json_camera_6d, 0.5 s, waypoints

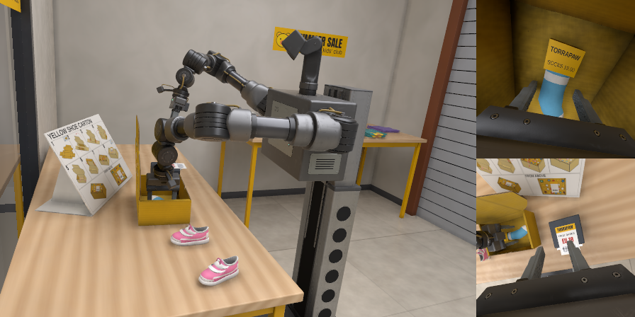R -277 -133 1512, -29 96 2, -31 -11 94, 44. L -272 167 1299, -13 90 41, -95 -1 -30, 70. Base. Camera 550, 9 -96 -27
{"right": {"position": [-0.277, -0.133, 1.512], "rotation": [-0.907, -0.265, -0.328, -0.309, -0.111, 0.945], "gripper": 0.044}, "left": {"position": [-0.272, 0.167, 1.299], "rotation": [0.265, 0.432, -0.862, -0.955, -0.007, -0.297], "gripper": 0.070}, "base": [0.000, 0.000, 0.000]}

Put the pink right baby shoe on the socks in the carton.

{"right": {"position": [-0.277, -0.133, 1.511], "rotation": [-0.907, -0.265, -0.328, -0.309, -0.111, 0.945], "gripper": 0.044}, "left": {"position": [-0.270, 0.147, 1.293], "rotation": [0.265, 0.432, -0.862, -0.955, -0.008, -0.297], "gripper": 0.080}, "base": [0.000, 0.000, 0.000]}
